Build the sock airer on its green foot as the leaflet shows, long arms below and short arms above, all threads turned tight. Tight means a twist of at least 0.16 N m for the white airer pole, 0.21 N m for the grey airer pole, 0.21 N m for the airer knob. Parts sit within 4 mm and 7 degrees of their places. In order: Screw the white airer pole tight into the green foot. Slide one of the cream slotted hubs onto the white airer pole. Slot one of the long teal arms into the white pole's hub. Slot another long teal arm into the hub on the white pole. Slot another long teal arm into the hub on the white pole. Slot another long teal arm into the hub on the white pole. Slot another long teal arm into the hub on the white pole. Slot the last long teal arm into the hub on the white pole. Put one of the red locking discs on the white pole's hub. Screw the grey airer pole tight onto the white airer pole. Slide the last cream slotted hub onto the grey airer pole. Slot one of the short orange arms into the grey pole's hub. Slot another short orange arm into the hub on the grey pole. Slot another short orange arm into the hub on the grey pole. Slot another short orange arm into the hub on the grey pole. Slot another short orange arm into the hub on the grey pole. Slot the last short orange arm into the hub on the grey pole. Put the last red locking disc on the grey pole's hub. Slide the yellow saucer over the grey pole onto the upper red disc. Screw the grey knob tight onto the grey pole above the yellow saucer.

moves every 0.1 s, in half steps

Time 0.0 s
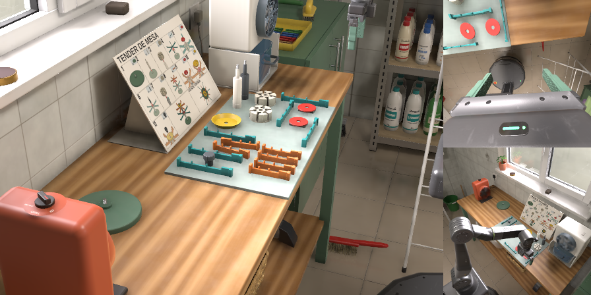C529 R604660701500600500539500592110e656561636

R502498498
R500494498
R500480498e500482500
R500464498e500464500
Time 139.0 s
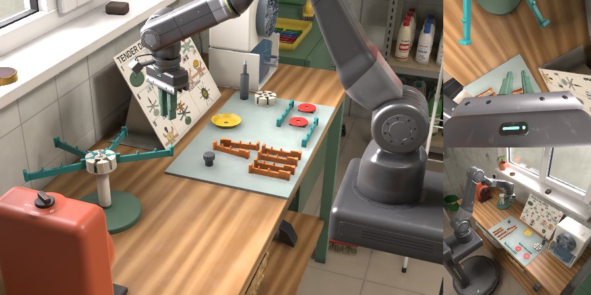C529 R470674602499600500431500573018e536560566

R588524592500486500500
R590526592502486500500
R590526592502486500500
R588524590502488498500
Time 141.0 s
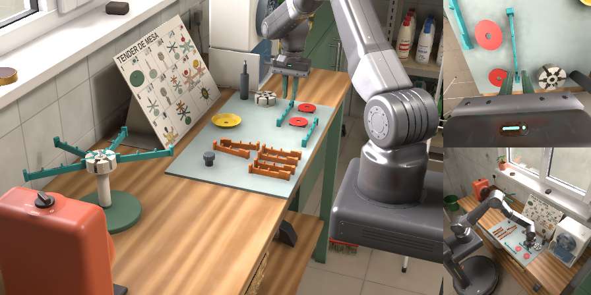C529 R555702692499600499407500537018e565579626

R504500500
hold
hold
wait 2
R500498496
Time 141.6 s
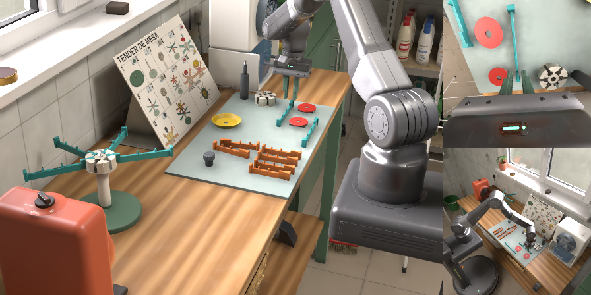C529 R555703693500600500407500536018e565580626

R498498494
hold
hold
hold
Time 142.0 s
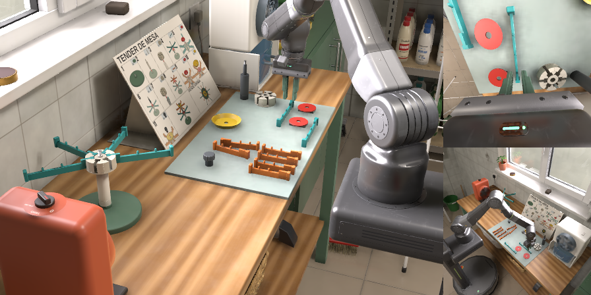C529 R555703692500600500407500536018e565579626

R502508498
R502520496
R502530496
R502532498
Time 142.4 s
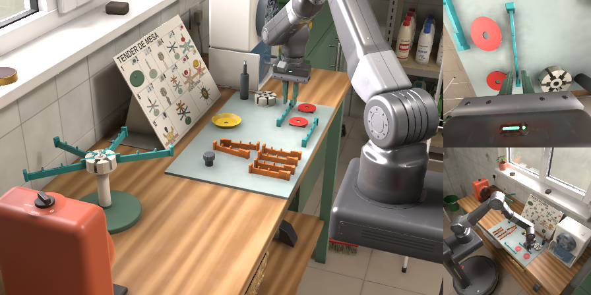C529 R555708692500600500407500536018e564582627

R500528498
R500520498
R500510498
R502504498
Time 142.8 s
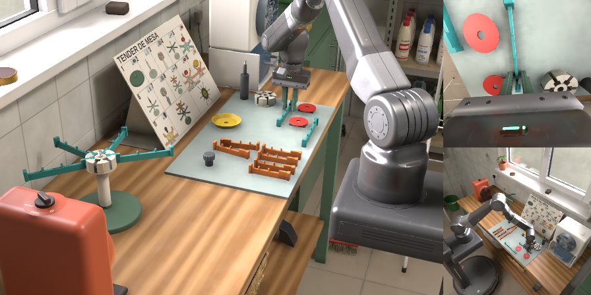C529 R555712692500600500407500536018e563585630

R502500498
hold
R500498498500500500482
hold
hold
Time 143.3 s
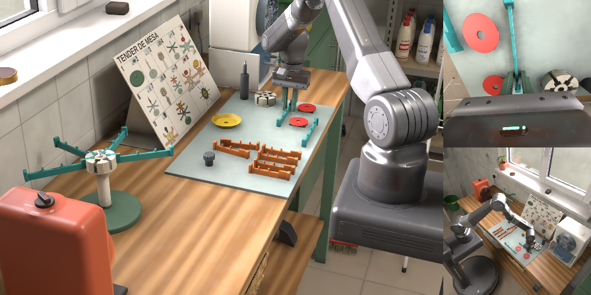C529 R555712692500600499407500536007e563585630

hold
hold
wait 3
R502488498
R500474496
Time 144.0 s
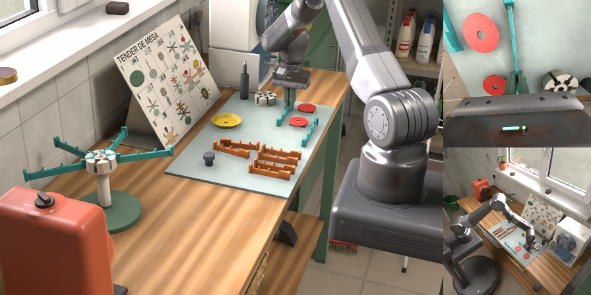C529 R555711692500600500407500536005e563584629

R496456490
R488442480
R474434464
R460436448
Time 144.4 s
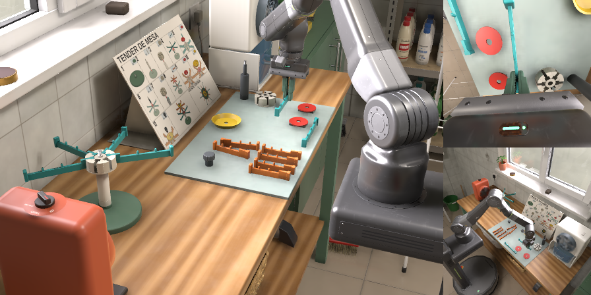C529 R552700688500600500407500537005e564576622

R444442430500498500500
R432448416500496500500
R424450406500496500500
R422450404500496500500
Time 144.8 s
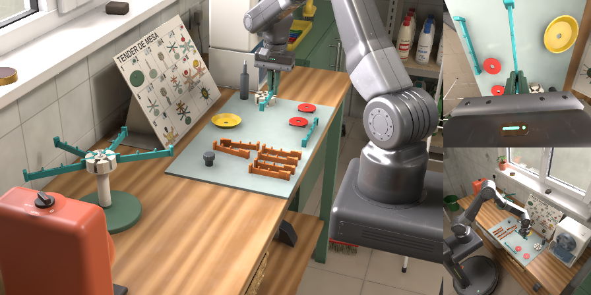C529 R537688671500600501406500534005e559565607

R422448404498494500500
R422450402498492500500
R422450402498492500500
R422450402500492502500
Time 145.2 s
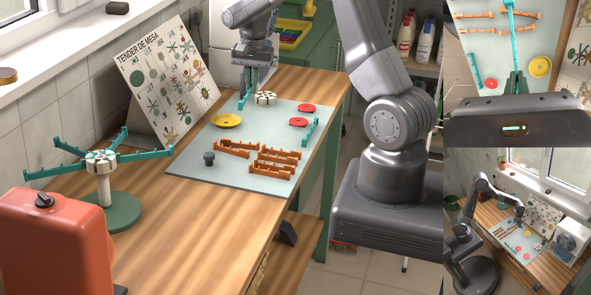C529 R520678650500600500404500530005e556557590

R422450402500492502500
R420448402498492500500
R420450404498492500500
R420450404498492502500
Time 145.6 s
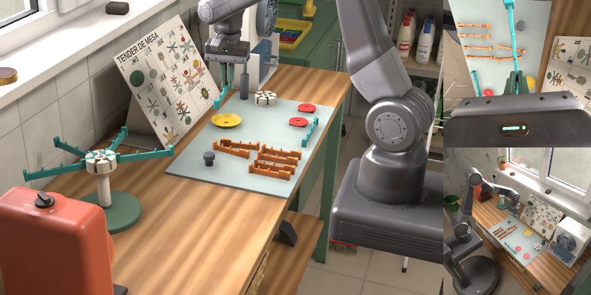C529 R503667629500600500403500524005e555553576

R422456404498492502500
R422464404500492500500
R420478404500492500500
R420490404498492500500
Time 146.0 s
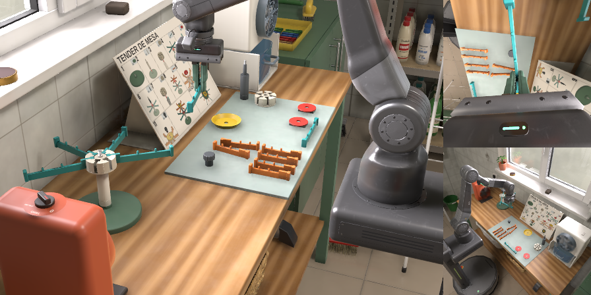C529 R485659608500600501402500518005e552552566

R422496404
R422498404498496502500
R422500404500496502500
R422502406
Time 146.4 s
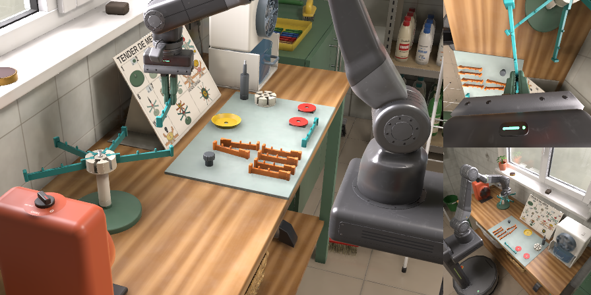C529 R468659587500600500401500514005e543555558

R422504406
R422508406498498502500
R422512404
R424514406498502500500
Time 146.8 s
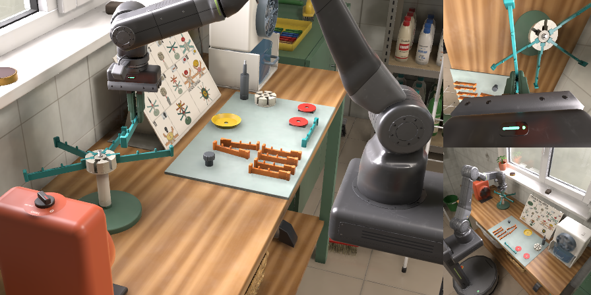C529 R450661566500600500401500513005e532562549

R426514408
R430516414500502502500
R442516428500504502500
R456518446
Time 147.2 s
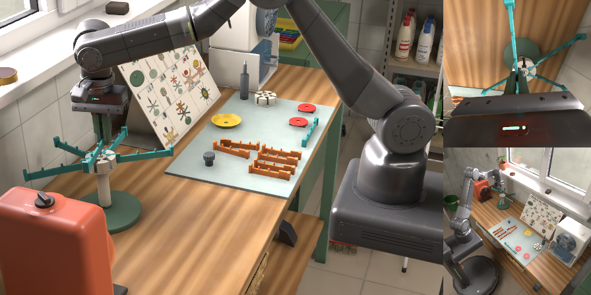C529 R435665548501600501401501516005e521572540

R472524466
R484528482
R494522492
R500516498
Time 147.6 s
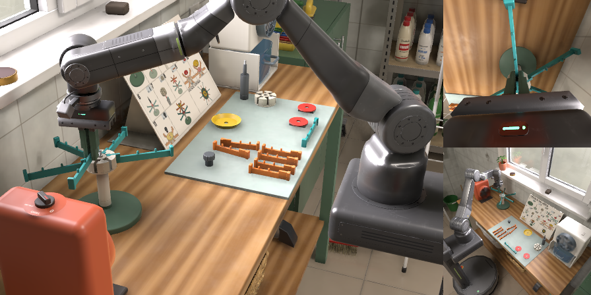C529 R430670542500600500401500516005e516577538

R504508500
hold
hold
R502498502500502500500
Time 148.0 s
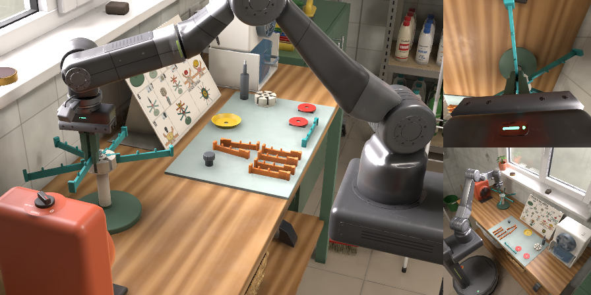C529 R430672542500600500401500516005e516578537

hold
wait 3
R504498502
R506498504
hold
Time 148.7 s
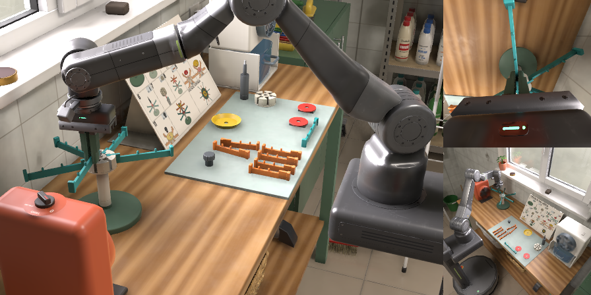C529 R430672542500600500401500517005e516577538

hold
hold
R502498502
R500502502500502502500
R500508502500504502500
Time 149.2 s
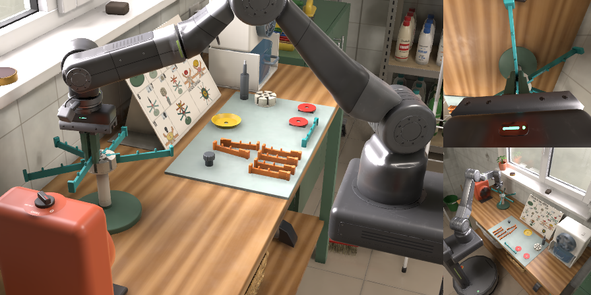C529 R430672543500600500402500518005e516578538

R502510500500504500500
R502508500
R502508502
R502508502
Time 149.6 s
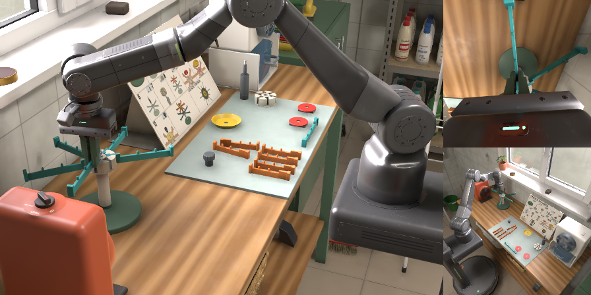C529 R430675543500600500402500519005e515579538

R502508502
R504510500
R504510502
R502508502
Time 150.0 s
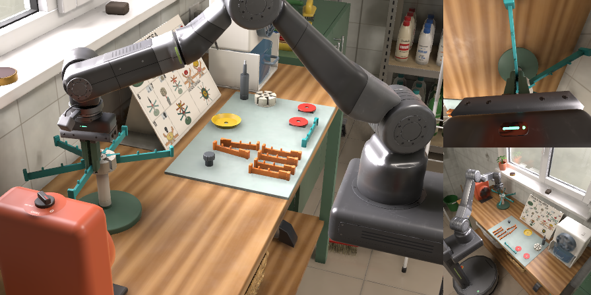C529 R430677543500600500402500519005e515579537

R502508502
R502508502
R502508502
R504508502
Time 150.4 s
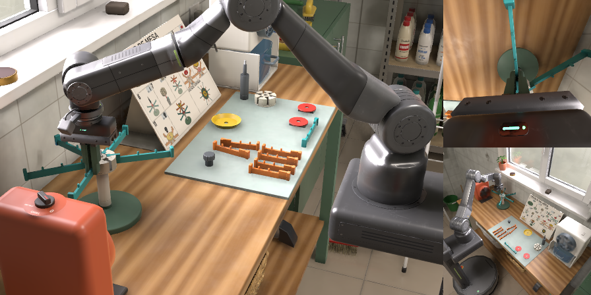C529 R430679543500600500402500519005e514580537

R504508502
R504508502
hold
R502500502
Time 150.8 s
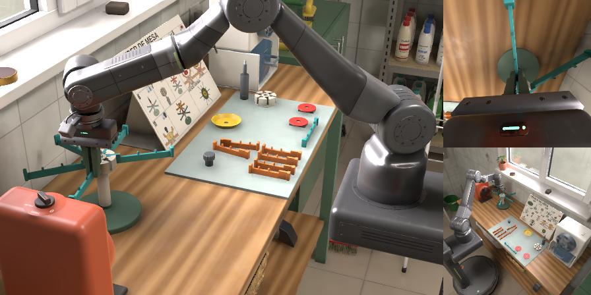C529 R430681543500600500402500519005e513581537

hold
hold
R502500502500500500513
hold
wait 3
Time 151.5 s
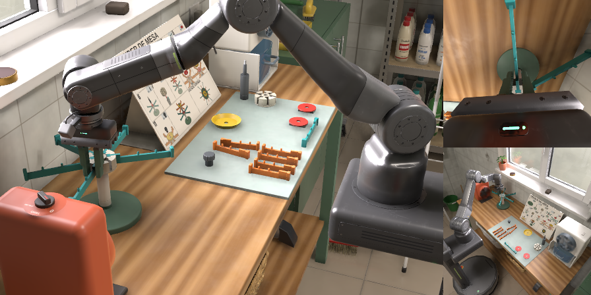C529 R430681543500600500402500519018e513581537

hold
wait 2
R502482500
R504466500
R506446502
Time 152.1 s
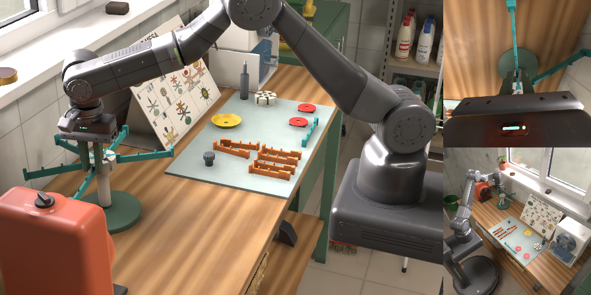C529 R430677543500600500402500519018e514580538

R508436506
R522444518500498500500
R538460532500496500500
R558478548500494500500
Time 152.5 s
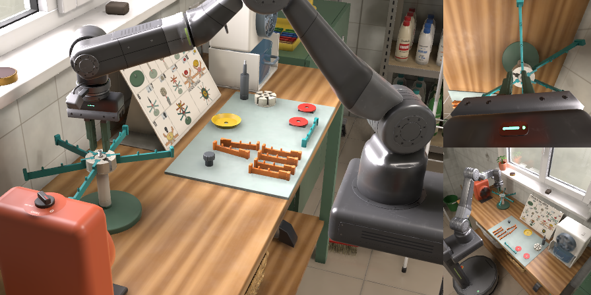C529 R436666548500600500402500517018e520573540

R576490562500492500500
R590498574500492500500
R598502582500492500500
R600506584500492500500
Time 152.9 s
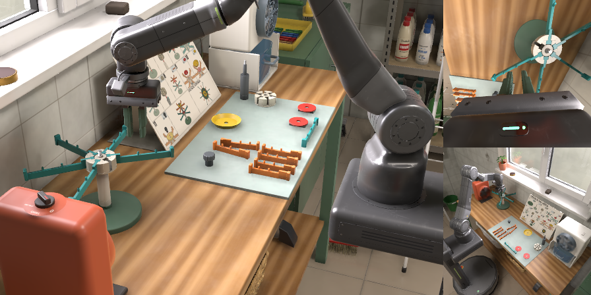C529 R455666564500600500401500511018e532562547

R600508584500494500500
R600510582
R602512582500498498500
R602516582
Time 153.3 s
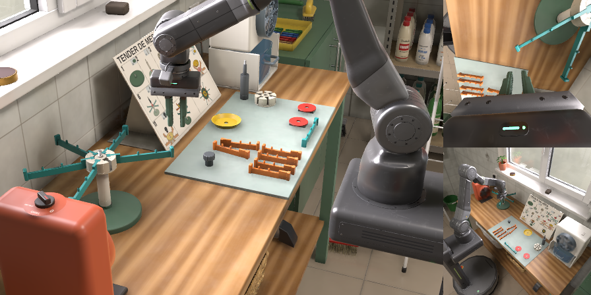C529 R477669582500600499400500509018e544554555

R600520584
R600526582
R600530582502502500500
R600530582502506500500
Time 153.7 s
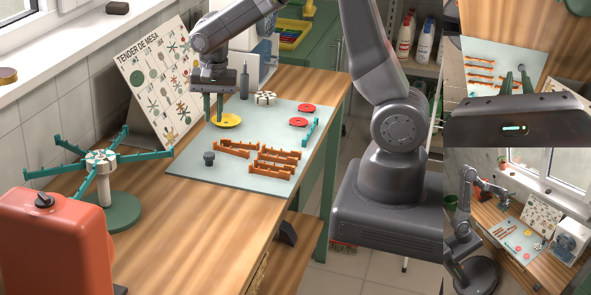C529 R498675600500600499400500510018e552551563

R600530582502508500500
R600530582502508500500
R600532582502510498500
R598532584500512498500
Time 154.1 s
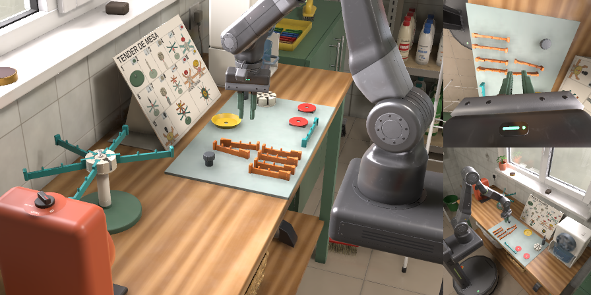C529 R520682618500600499401500517018e557551573

R598532584500512500500
R600532584502512500500
R600532582502512498500
R598530582502512498500
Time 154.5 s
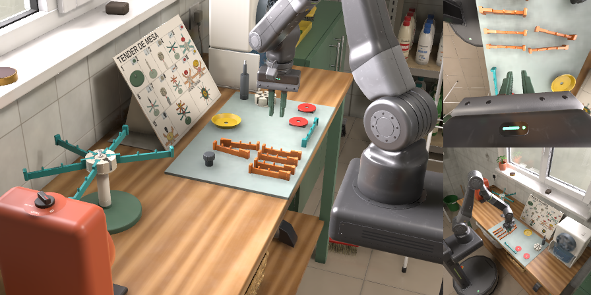C529 R542689636499600499403500525018e562553587

R598532582502512498500
R598532582502512498500
R594532580502512500500
R580532568502510500500
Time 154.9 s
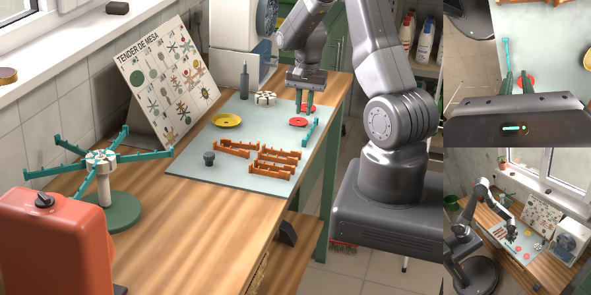C529 R562697654499600499406499534018e568559603

R564534554502506498500
R542528536
R524518522502502498500
R510508508
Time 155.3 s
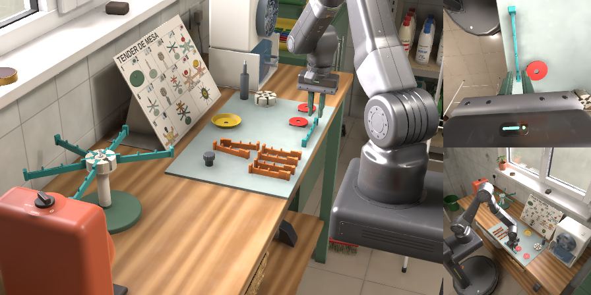C529 R571702661500600500407500536018e572564612

R502502502
R500500498500500500500
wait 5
R498498496
hold
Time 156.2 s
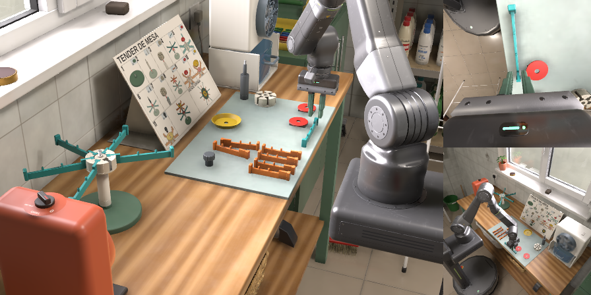C529 R571702661500600500407500536018e572564612

hold
hold
R498500494
R498502492
R496502488
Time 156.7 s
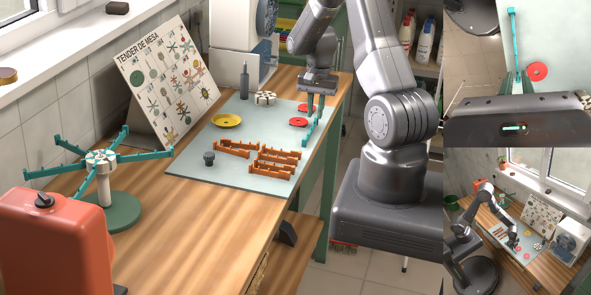C529 R570703660500600500407500536018e572564612

R494504486
R494508488
R496516490500502500500
R500526494
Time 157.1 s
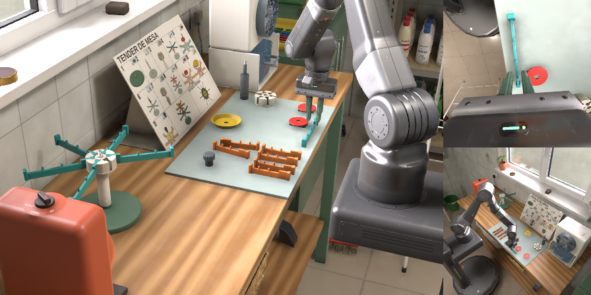C529 R569705658500600500407500537018e570565613

R500532498
R500528498
R500522498
R500512498
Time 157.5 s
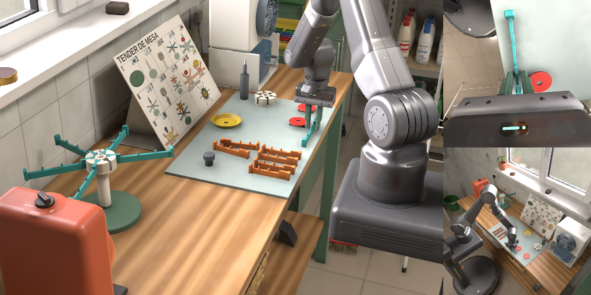C529 R569711658500600500407500537018e568569617

R500506498
hold
hold
R502498498500500500482
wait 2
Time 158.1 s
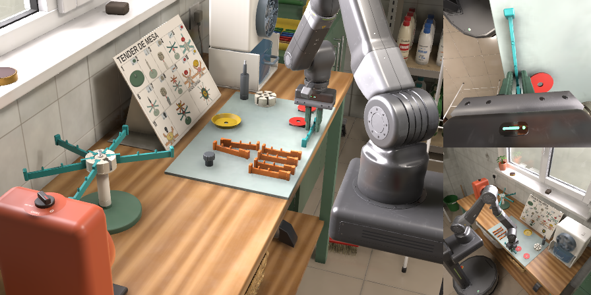C529 R569712658500600500407500537018e568570617

R500498498
hold
hold
hold
hold
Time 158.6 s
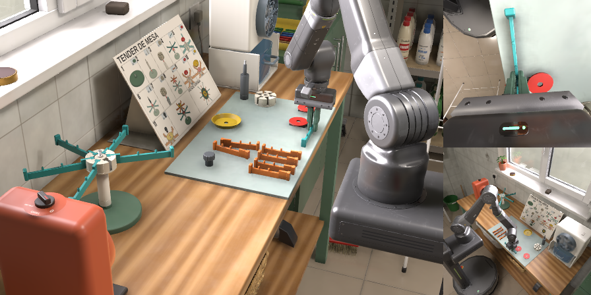C529 R569712658500600500407500537005e568570617

R500484498
R500466498
R498440494500498500500
R492420490500496500500
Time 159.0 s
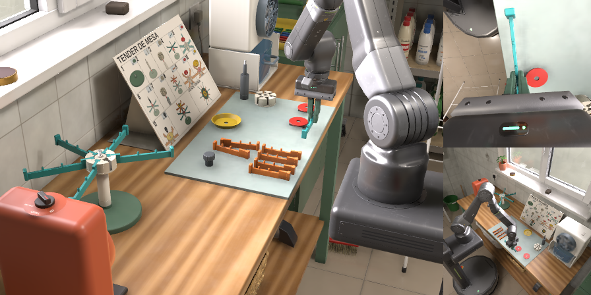C529 R568703657500600500407500536005e570565612

R478418476500492500500
R460430462500488500500
R440448444500480500500
R424462430500474500500
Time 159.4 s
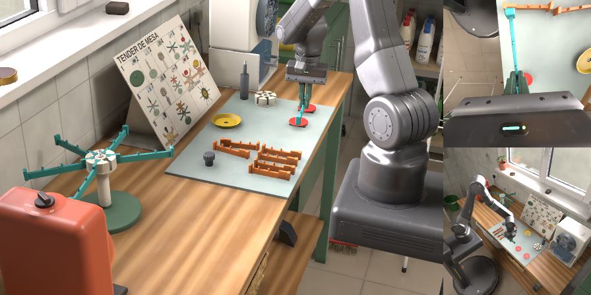C529 R558689648500600501403500525005e570555597

R414470420498470500500
R408472414498466502500
R404472412500464502500
R404472410500464502500
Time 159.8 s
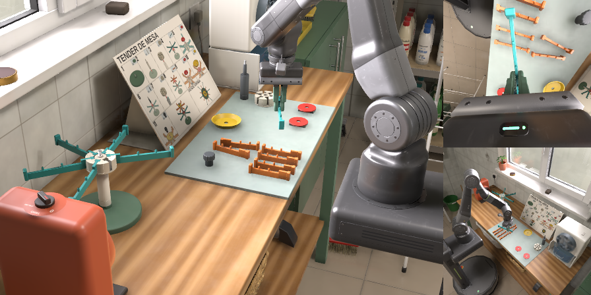C529 R538683630500600501400500499005e565551582

R404474410498466502500
R404474412498466500500
R404472414498466500500
R404474412498466502500
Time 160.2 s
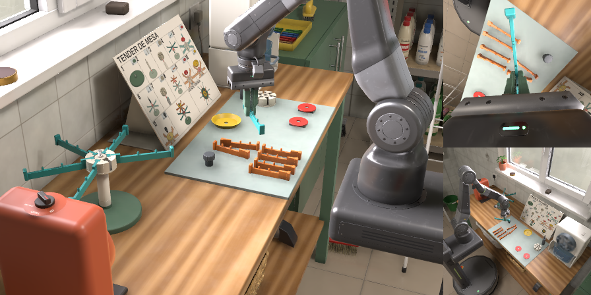C529 R517677611501600500403501474005e561548570

R404474412498466502500
R404472412500468502500
R404472414500472502500
R404474414498472500500
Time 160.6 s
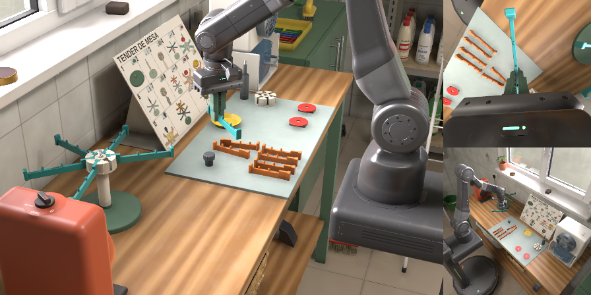C529 R496671592500600501412501452005e556549560

R404476414498474500500
R404480412498476502500
R404486412498478502500
R404494414498480500500
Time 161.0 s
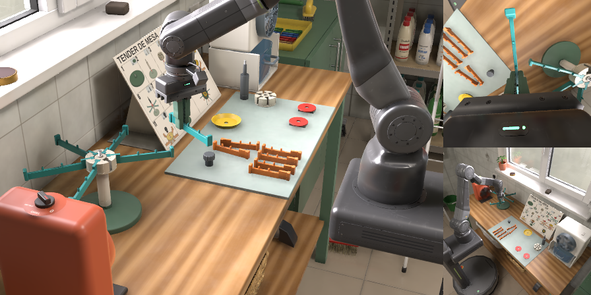C529 R475667573500600500422500437005e548552553

R404498414500482500500
R404502414500482502500
R410504418498484502500
R416506424498488502500
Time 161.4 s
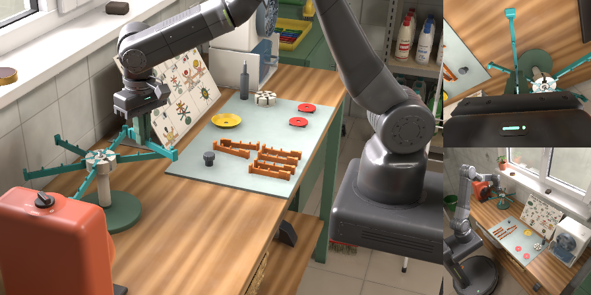C529 R454668554500600500430500428005e535560545

R430510436498490502500
R448514452500492500500
R468512470
R484510486500498502500
